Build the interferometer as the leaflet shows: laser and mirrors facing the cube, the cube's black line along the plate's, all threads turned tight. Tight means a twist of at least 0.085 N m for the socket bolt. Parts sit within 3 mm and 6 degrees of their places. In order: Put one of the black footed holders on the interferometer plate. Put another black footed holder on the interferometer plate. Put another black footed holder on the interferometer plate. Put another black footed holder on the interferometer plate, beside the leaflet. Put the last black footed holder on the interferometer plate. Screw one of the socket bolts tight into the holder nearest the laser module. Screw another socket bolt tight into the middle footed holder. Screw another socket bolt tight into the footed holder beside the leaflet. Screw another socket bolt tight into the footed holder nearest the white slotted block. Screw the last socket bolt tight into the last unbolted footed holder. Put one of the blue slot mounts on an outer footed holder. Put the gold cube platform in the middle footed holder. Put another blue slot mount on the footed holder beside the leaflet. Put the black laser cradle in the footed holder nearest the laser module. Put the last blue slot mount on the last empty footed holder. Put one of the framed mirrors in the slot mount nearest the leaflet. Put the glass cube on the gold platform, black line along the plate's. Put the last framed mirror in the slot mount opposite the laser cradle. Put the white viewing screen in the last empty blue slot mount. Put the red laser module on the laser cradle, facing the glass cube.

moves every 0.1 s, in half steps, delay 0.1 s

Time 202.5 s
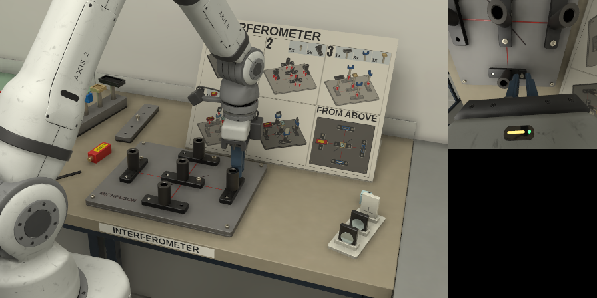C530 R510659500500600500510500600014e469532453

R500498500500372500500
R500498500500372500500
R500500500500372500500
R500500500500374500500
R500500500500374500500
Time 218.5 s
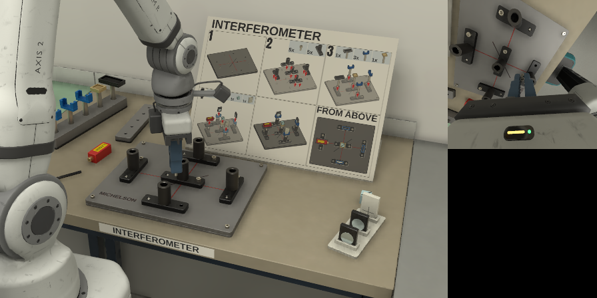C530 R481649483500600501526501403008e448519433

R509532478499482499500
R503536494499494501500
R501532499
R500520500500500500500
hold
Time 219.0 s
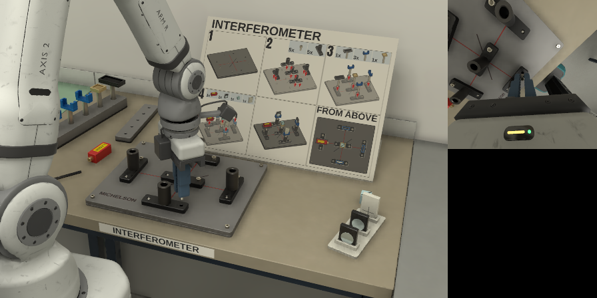C530 R483656477499600500542500409008e452521436

hold
R500500500
hold
hold
R500502500
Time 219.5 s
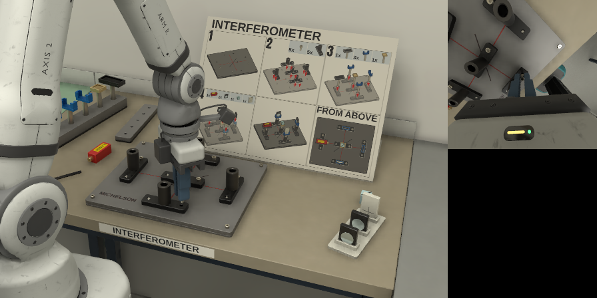C530 R483657477500600500542500409008e453521437

R500506500
R500508500
R500510500
R499510499
R499514499
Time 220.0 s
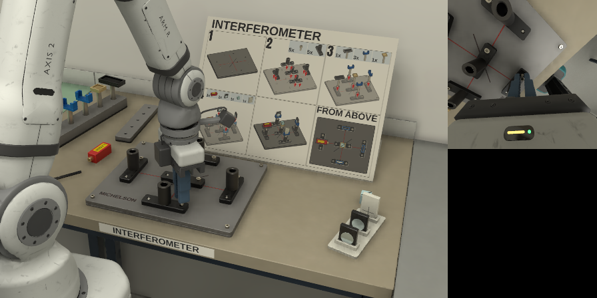C530 R483659477500600500542500409008e454522438

R500516500
R500514500
R500508500
hold
hold
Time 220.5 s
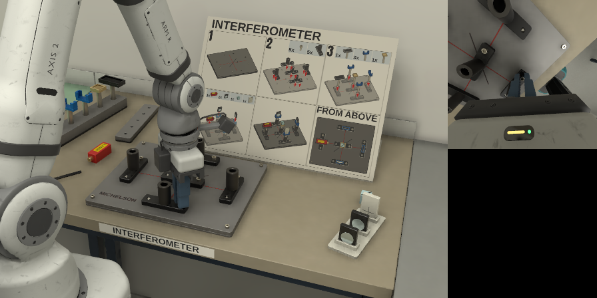C530 R483662477500600500542500409008e455523440

R500504500500546500500
R500504500500594500500
R500504500500620500500
R500504500500624500500
R500502500500624500500
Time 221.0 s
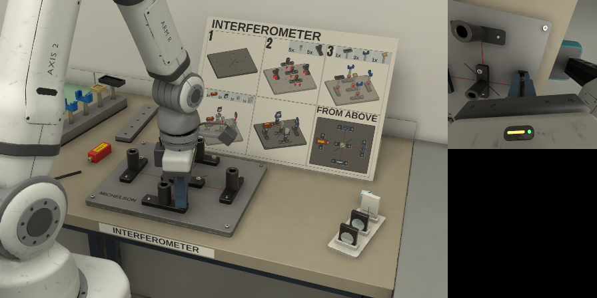C530 R483662476500600500483500401008e455523440

R500502500500624500500
R500502500500624500500
R500502500501624501500
R500502500501624501500
R500502500500624500500
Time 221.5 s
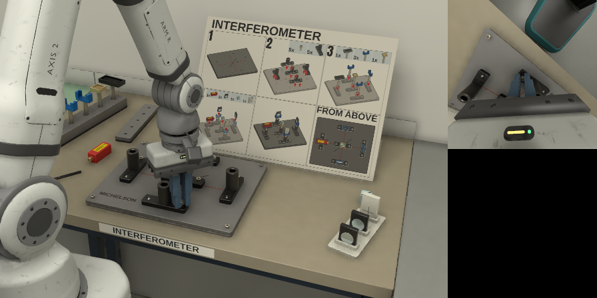C530 R483662476500600500405500467008e455523440

R500502500500622500500
R500502500500622500500
R501502499501624501500
R501502499501624501500
R501502499500624500500
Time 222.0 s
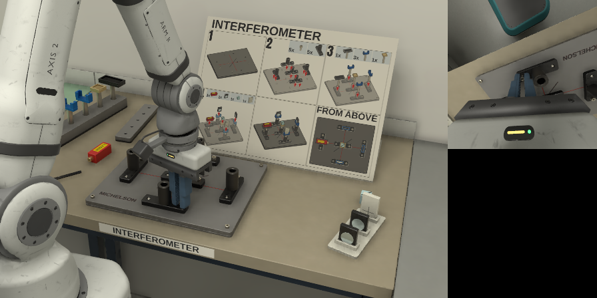C530 R483662476500600500425500567008e455523440

R501502499500624500500
R501502499500624500500
R501502499500624500500
R501502499501624501500
R501502499501624501500
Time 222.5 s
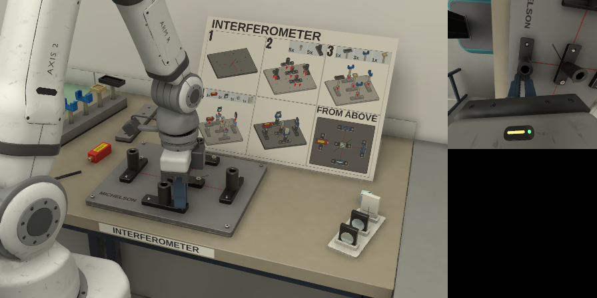C530 R483662476500600500522500598008e455523440

R501502499500624500500
R501502499499616501500
R501502499500576500500
R501502499500532500500
hold
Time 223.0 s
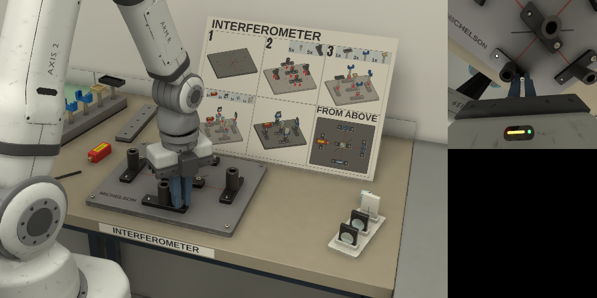C530 R483662477500600500588500547008e455523440

hold
R501502499500500500510
R501502499500500500505
hold
hold
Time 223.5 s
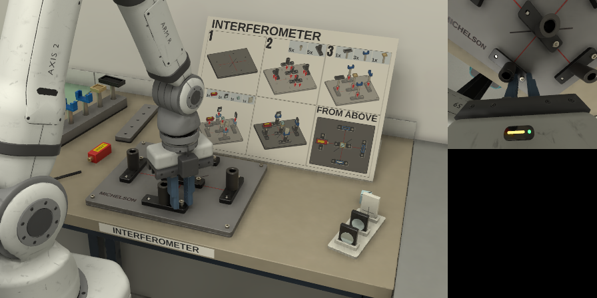C530 R483662476500600501589500546017e455523440

hold
hold
R500492500500474500500
R500482500499428499500
R500480500499392499500
R500488500500378500500
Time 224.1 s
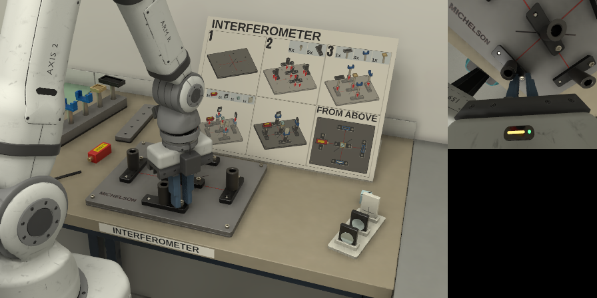C530 R483661476500600500577500564013e454522439

R500498500500374500500
R501500499500374500500
R499500499499374499500
R500498500500374500500
R500500500500374500500
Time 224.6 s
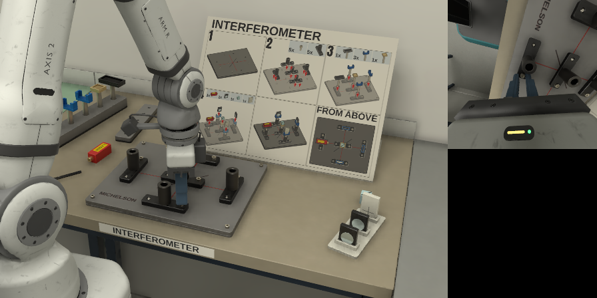C530 R483659476500600500480500598013e453521438

R501500499500374500500
R500500500499374499500
R500500500499374499500
R500500500500374500500
R500500500500376500500
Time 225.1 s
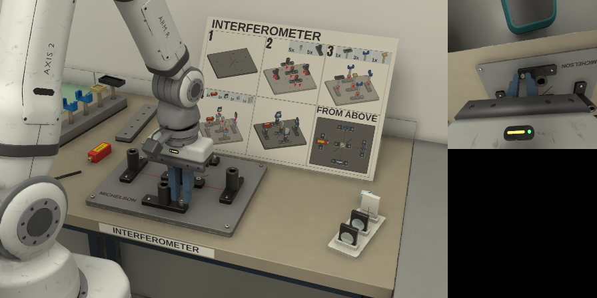C530 R483659476500600500404500527013e453522438

R500500500500376500500
R500500500499374499500
R500506500500374500500
R500516500500374500500
R500520500500396500500
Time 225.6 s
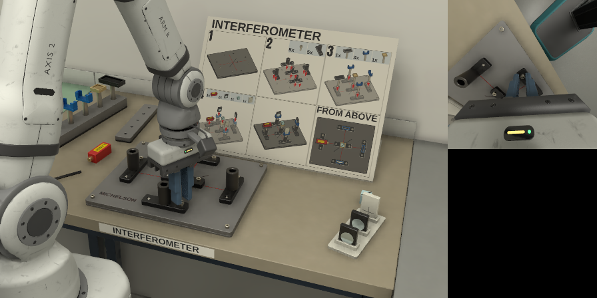C530 R483660476500600500431500427013e454522438

R500512500500436500500
R500502500501472499487
hold
hold
hold
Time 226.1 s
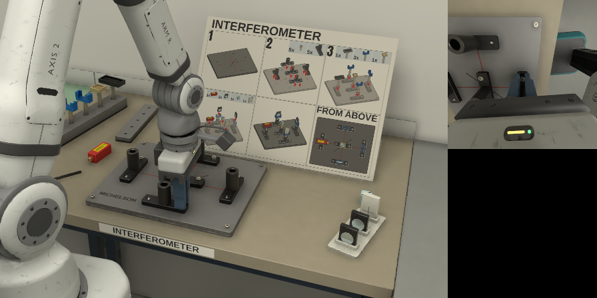C530 R483662476500600500476500403009e455523440

R499500499500528500500
R499500499499574501500
R500500500499612501500
R500500500500626500500
R500500500500628500500
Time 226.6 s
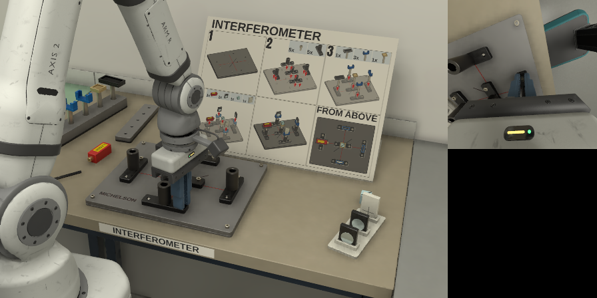C530 R483662476500600500438500422008e455523440

R500500500501628501500
R500500500501628501500
R501500501500628500500
R501500501500628500500
R501500501500628500500
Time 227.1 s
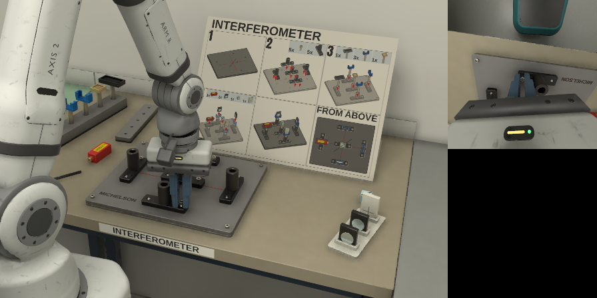C530 R483662476500600500402500521008e455523440

R503500500500628500500
R503500500500628500500
R503500500501628499500
R503500500501628499500
R504500499501628499500
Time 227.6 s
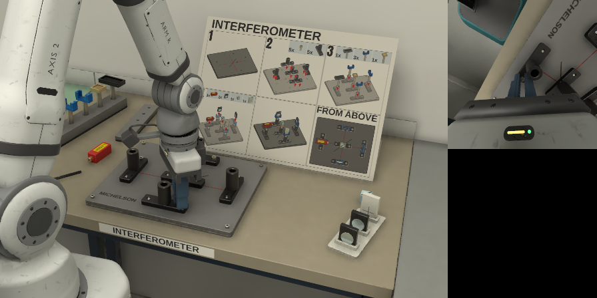C530 R483662476500600500475500597008e455523441

R504500499500628500500
R504500499500628500500
R504500499500628500500
R503500497500602500500
R503500497501554499500
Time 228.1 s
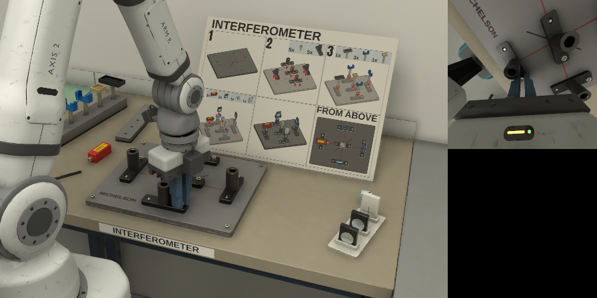C530 R483662477499600500576501565008e455523441

hold
hold
hold
R503500497499500499510
R503500497499500499505
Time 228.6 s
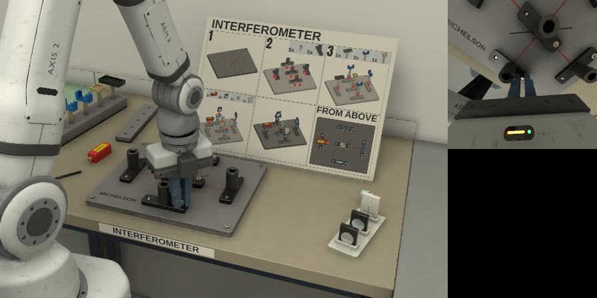C530 R483662477500600501589500545008e455523440

hold
R501500499500498500500
R499494499500472500500
R500482500500426500500
R501478499500388500500
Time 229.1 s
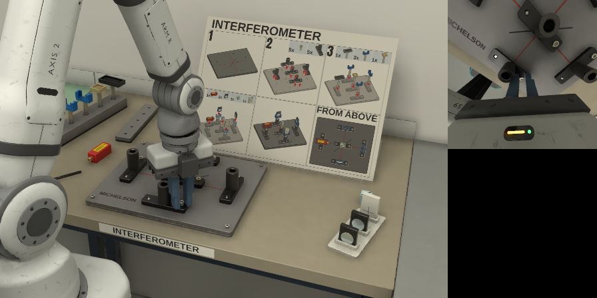C530 R483662476500600500587500550013e455523440

R500486500500374500500
R499496499499372499500
R500500500499372499500
R500500500500372500500
R500500500500372500500
